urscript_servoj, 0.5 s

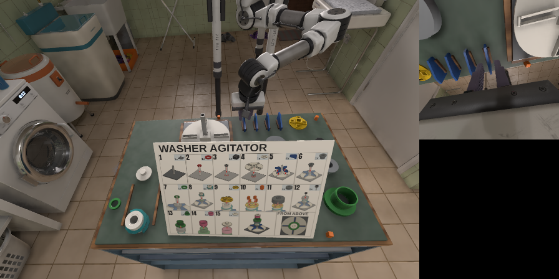R joints -47 96 94 108 76 90 -61, 676 -60 86, -18 0 -98, 0 -100 0, 23. Torso joints 681. Base. Camera 1216 -167 627, -62 -5 -78, 0 100 -7
servoj([-0.8151, 1.6773, 1.6373, 1.8872, 1.3328, 1.5622, -1.0584])
rq_move(202)
set_torso([0.681])
set_base([0.000, 0.000, 0.0000])

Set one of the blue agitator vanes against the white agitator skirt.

servoj([-0.8203, 1.6646, 1.6557, 1.8847, 1.3298, 1.5640, -1.0495])
set_base([0.000, 0.000, 0.0001])
